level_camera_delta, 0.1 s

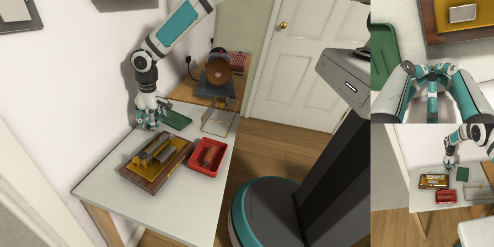R -124 411 559, 0 100 0, -100 0 5, 18, tips 0 -17 146, 16 -6 147, 11 14 147, -10 14 146, -16 -5 147. Camera 443, 1 59 81, 100 -2 0

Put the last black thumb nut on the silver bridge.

R500491499500494500486t500509495i484505491m490487491r509488491l517506491
